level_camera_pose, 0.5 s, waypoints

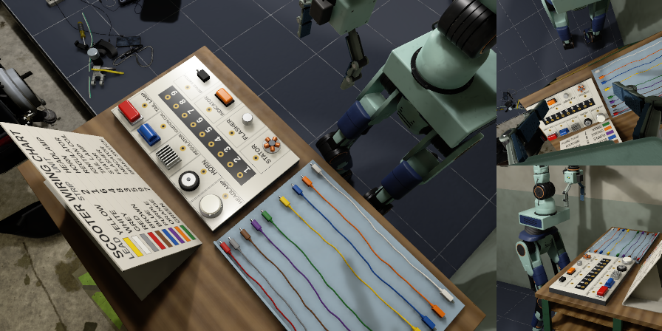R 156 605 503, 0 100 0, 51 0 -86, 137. Base. Camera 945, 1 91 41, 100 -1 0
R539651376500600500551500414137 B500500500

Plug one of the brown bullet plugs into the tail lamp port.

R525657367499597525574518435061
